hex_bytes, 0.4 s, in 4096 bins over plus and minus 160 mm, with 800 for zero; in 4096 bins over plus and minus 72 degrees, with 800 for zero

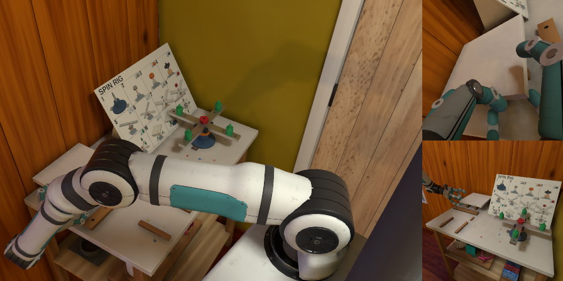R -355 877 756, 13 28 95, -4 96 -27, 74, tips 0 16 123, 57 -18 147, 35 48 147, -35 49 147, -57 -18 147. Base. Camera 952, 4 65 76, 100 -7 0

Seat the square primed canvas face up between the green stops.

7FC79F9448008008008798007FB811800800800800800800800800800800800800800800800
